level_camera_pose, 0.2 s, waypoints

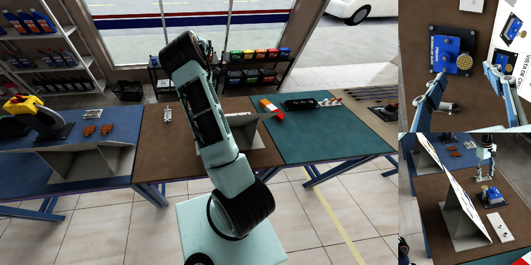R 20 539 671, 1 100 -1, 48 -1 -88, 74. Camera 726, 0 79 61, 100 0 0
R505635418501600499548499412074

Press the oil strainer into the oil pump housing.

R505631418501600499548499413074
